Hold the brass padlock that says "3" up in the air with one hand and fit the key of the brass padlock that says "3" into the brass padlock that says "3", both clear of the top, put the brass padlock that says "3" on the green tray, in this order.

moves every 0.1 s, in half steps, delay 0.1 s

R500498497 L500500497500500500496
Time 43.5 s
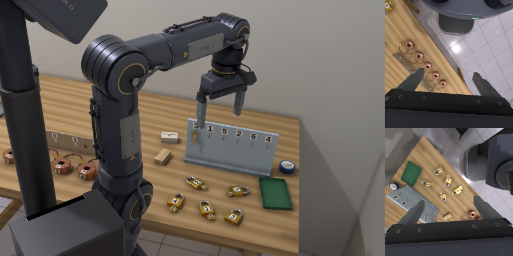C532 R523629471500600500420500440110e468571414 L395627469500600500420500440110e378575393

R500504497501492501500 L514506504504502499500
R502512496501482504494 L537516515510506499490
R502520496500472506500 L560526524517510498500
R504524496500466508493 L573534531521512500494
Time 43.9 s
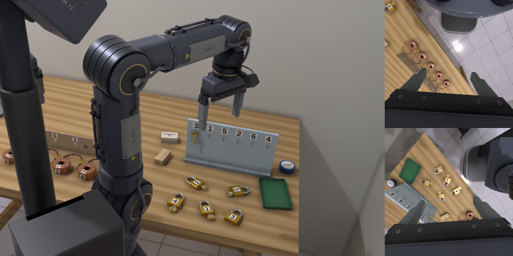C532 R523631470498600500426499433104e469571414 L400629471501600504419503442100e379575393

R504526496500462508500 L576536534523512498500
R503526494500460508497 L579536534524514497494
R503526494500460508500 L579534534523514496500
R503524494500462508496 L579534534523514498494
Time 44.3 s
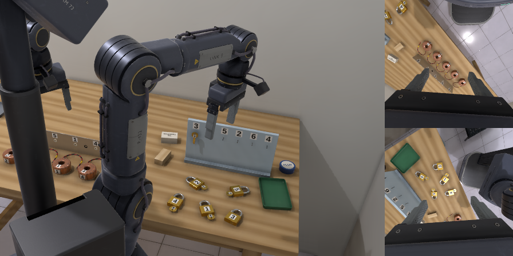C532 R524637470492600498447494415098e474571415 L416637478503598520414513451088e383575394

R503526494500462508500 L577534535523512498500
R503526494500462508497e515500519 L580536535524512497495
R503526494500462508500 L578534532523512496500
R503526494500462508496 L580534533524514497494
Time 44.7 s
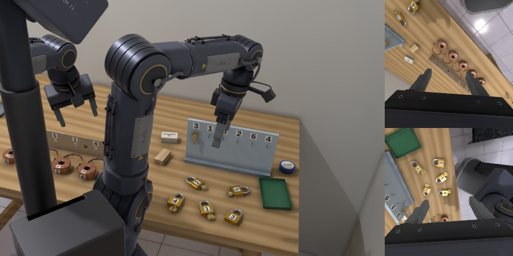C532 R525642469486599495472491404091e478572417 L433644486507594535410521461077e389577397

R503526494500462508500 L579534534524514497500
R506526495500462508496 L580534533524514497494
R506528495500462508500 L578532532523514498500
R506530495500462508496 L579532534523514498494
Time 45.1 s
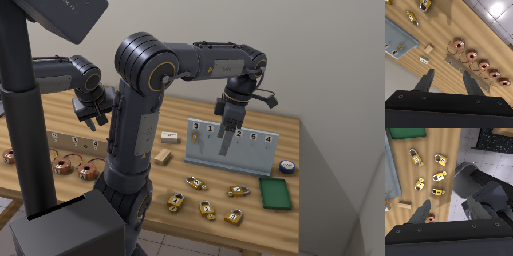C532 R526648469482598490500490401083e481572421 L449652493513587548407528475065e398579402

R509532495500460508500 L579534534523512496500
R509532495500460508496 L579534534523512496494
R510534496500462508500 L578530532524512497500
R511536498498462510497 L579532534524514497493
